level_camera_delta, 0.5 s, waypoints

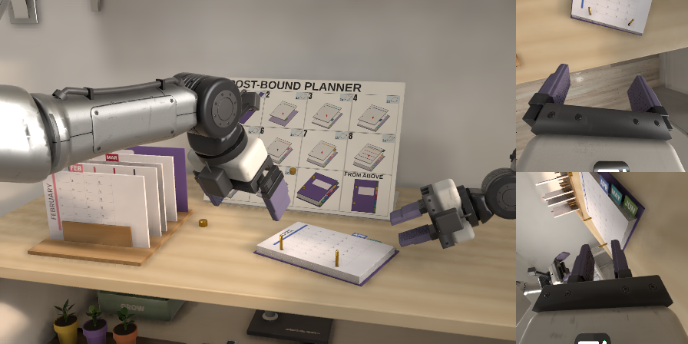R 238 358 838, -89 41 19, 40 91 -9, 30. L -17 258 716, 30 85 44, 82 0 -57, 94. Base. Camera 1184, 0 29 96, 100 1 0

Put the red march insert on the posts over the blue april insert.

R427444523539481492483 L500500501500500500500 B500500500
